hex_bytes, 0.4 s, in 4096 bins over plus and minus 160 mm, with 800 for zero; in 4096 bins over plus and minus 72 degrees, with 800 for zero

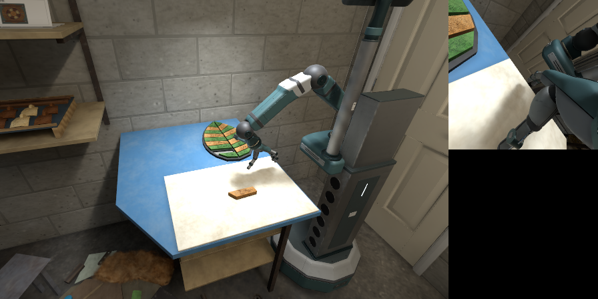R 199 658 884, 4 99 -13, 88 2 47, 96, tips 15 -29 113, 21 122 113, 4 123 114. Base. Camera 711, 1 54 84, 100 -2 0

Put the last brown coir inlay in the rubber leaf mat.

7096B67738CF6FF6040007FE84182D7FF7B08417FF7AC840800800800
